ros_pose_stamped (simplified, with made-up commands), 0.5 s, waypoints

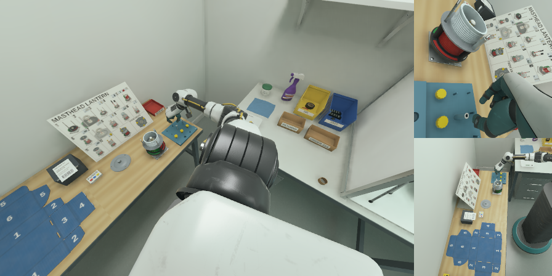R 436 -562 898, 15 -14 -98, 81 58 4, 11, tips 15 28 124, 15 66 125, 7 43 74, -10 40 66, -21 39 59. Base. Head -69 54. Camera 17 -75 1553, 22 -54 -81, -93 -37 0
pose: {position: {x: 0.4359, y: -0.5616, z: 0.8976}, orientation: {x: 0.456, y: 0.884, z: -0.028, w: 0.101}}
gripper: {position: 0.0113}
thumb: {thumb_x: 0.0155, thumb_y: 0.0282, thumb_z: 0.1238}
index: {index_x: 0.0152, index_y: 0.0657, index_z: 0.1255}
middle: {middle_x: 0.0065, middle_y: 0.0434, middle_z: 0.0740}
ring: {ring_x: -0.0098, ring_y: 0.0398, ring_z: 0.0662}
little: {little_x: -0.0215, little_y: 0.0391, little_z: 0.0594}
base: {forward: 0.0000, left: 0.0000, turn_left: 0.000}
head: {pan: -1.196, tilt: 0.940}

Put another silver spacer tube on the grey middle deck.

pose: {position: {x: 0.4321, y: -0.5696, z: 0.8920}, orientation: {x: 0.437, y: 0.893, z: -0.028, w: 0.102}}
gripper: {position: 0.0115}
thumb: {thumb_x: 0.0154, thumb_y: 0.0282, thumb_z: 0.1238}
index: {index_x: 0.0150, index_y: 0.0654, index_z: 0.1254}
middle: {middle_x: 0.0057, middle_y: 0.0437, middle_z: 0.0741}
ring: {ring_x: -0.0099, ring_y: 0.0398, ring_z: 0.0664}
little: {little_x: -0.0209, little_y: 0.0388, little_z: 0.0596}
base: {forward: -0.0001, left: 0.0000, turn_left: 0.000}
head: {pan: -1.195, tilt: 0.940}
